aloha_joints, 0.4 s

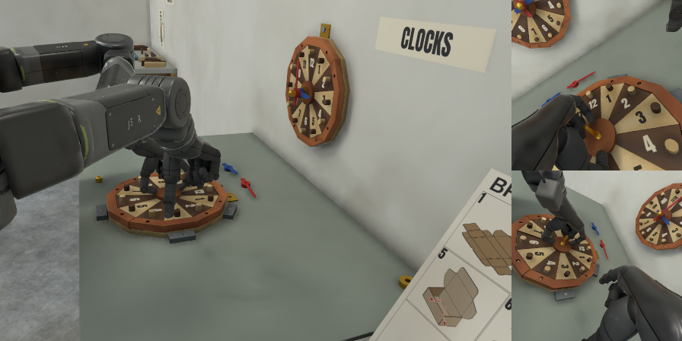R joints 125 67 -114 123 99 -50 4, 415 -198 123, 0 1 -100, 64 77 1, 71, tips 15 -12 123, 16 105 123, 6 44 74, -10 40 66, -22 39 60. L joints 101 21 -104 123 50 -86 115, 417 3 33, 3 -10 -99, -100 -8 -3, 30, tips 16 -17 108, 17 -79 110, 7 -46 63, -10 -43 56, -22 -42 51. Torso joints 247. Base. Camera 274 -843 455, 36 85 -39, 93 -37 5
[1.755, 0.366, -1.812, 2.154, 0.868, -1.497, 2.000, 0.31, 0.016, -0.017, 0.108, 0.017, -0.079, 0.110, 0.007, -0.046, 0.063, -0.010, -0.043, 0.056, -0.022, -0.042, 0.051, 2.183, 1.177, -1.995, 2.154, 1.729, -0.870, 0.076, 0.74, 0.015, -0.012, 0.123, 0.016, 0.105, 0.123, 0.006, 0.044, 0.074, -0.010, 0.040, 0.066, -0.022, 0.039, 0.060, 0.247, 0.000, 0.000, 0.000]

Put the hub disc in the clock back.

[1.756, 0.364, -1.809, 2.153, 0.871, -1.499, 1.999, 0.32, 0.016, -0.016, 0.110, 0.017, -0.079, 0.113, 0.007, -0.045, 0.063, -0.010, -0.043, 0.056, -0.022, -0.042, 0.051, 2.129, 1.153, -2.012, 1.999, 1.634, -0.832, 0.285, 0.47, 0.015, 0.005, 0.124, 0.015, 0.086, 0.125, 0.006, 0.044, 0.074, -0.010, 0.040, 0.066, -0.021, 0.039, 0.059, 0.247, 0.000, 0.000, 0.000]
